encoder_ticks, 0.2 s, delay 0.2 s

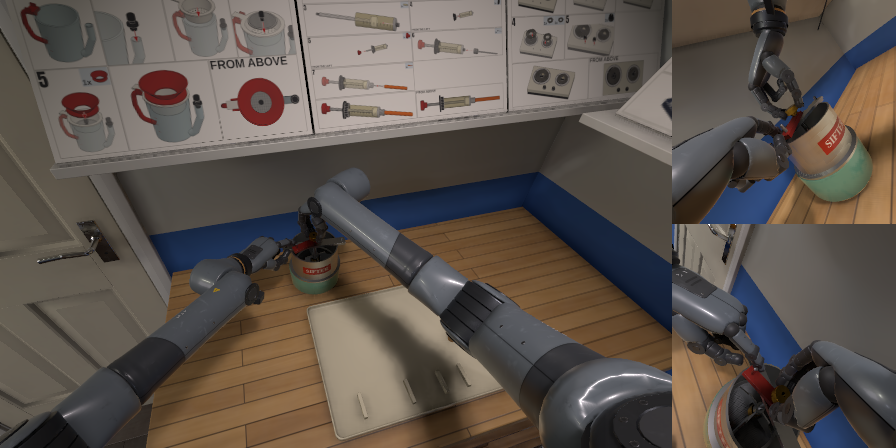R joints 43 25 -27 69 40 -60 0, 740 -175 174, 0 0 -100, 91 42 0, 21, tips 17 28 124, 25 66 125, 6 66 125, -13 40 66. L joints 46 16 -56 59 52 -13 -4, 722 -72 120, 32 -34 -89, -61 64 -46, 0, tips 35 -77 94, 29 -109 121, 6 -40 65, -13 -37 60. Torso joints 838. Base. Camera 146 -28 743, 71 -25 -66, -33 -94 0
2532,2338,1744,2829,2505,1362,2048,21,17,28,124,25,66,125,6,66,125,-13,40,66,2577,2226,1414,2721,2636,1898,2000,0,35,-77,94,29,-109,121,6,-40,65,-13,-37,60,838,0,0,2048

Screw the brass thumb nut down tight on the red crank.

2636,2358,1739,2664,2816,1319,1593,3,18,41,120,25,60,123,6,59,123,-13,40,64,2583,2219,1406,2704,2640,1887,1999,0,35,-77,94,29,-96,124,6,-40,65,-13,-37,60,838,0,0,2048
